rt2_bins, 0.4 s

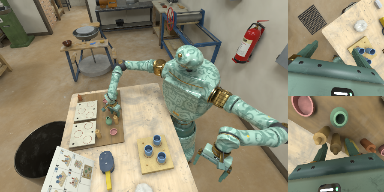R 469 -384 827, 0 0 -100, 23 -97 0, 57. L 481 376 1085, 35 3 -94, 10 -100 1, 110. Base. Camera 844 344 1828, -49 -50 -72, -69 72 -3

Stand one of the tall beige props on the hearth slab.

0 128 128 128 128 128 128 231 128 128 128 128 128 128 0 128 128 128
